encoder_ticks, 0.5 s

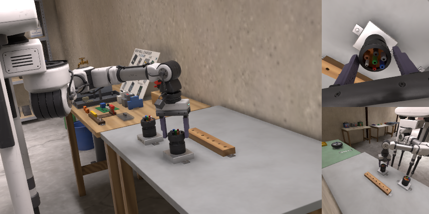R joints -72 88 87 124 -90 -94 -107, 634 73 948, 0 0 -100, -82 57 0, 67. Torso joints 678. Base. Camera 212 -1230 1408, 27 93 -25, 95 -31 -11
1224,3047,3035,3459,1025,981,832,67,678,0,0,2048

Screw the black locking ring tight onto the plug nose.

1225,3047,3035,3459,1025,981,826,46,678,0,0,2048
